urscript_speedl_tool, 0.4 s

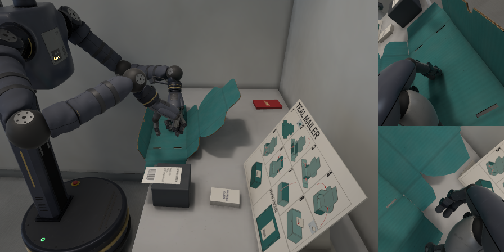R -79 498 807, -6 100 -1, 98 6 17, 49, tips 15 15 124, 23 79 125, 6 79 125, -10 40 66, -21 39 59. L -81 615 1079, 1 100 -4, 0 4 100, 96, tips 15 13 122, 24 -106 124, 7 -106 125, -10 -40 66, -21 -39 60. Base. Camera 1380, -1 51 86, 100 1 0

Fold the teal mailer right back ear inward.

speedl(in_tool([-0.041, 0.134, 0.030, 0.05, 0.01, 0.01]), a=5) # right
rq_move(124) # right
set_thumb([0.000, 0.000, 0.000]) # right
set_index([0.000, 0.000, 0.000]) # right
set_middle([0.000, 0.000, 0.000]) # right
set_ring([0.000, 0.000, 0.000]) # right
set_little([0.000, 0.000, 0.000]) # right
speedl(in_tool([0.000, 0.000, 0.000, 0.00, 0.00, 0.00]), a=5) # left
rq_move(17) # left
set_thumb([0.000, -0.003, 0.003]) # left
set_index([0.000, 0.000, 0.000]) # left
set_middle([0.000, 0.000, 0.000]) # left
set_ring([0.000, 0.000, 0.000]) # left
set_little([0.000, 0.000, 0.000]) # left
set_base([0.000, 0.000, 0.000])
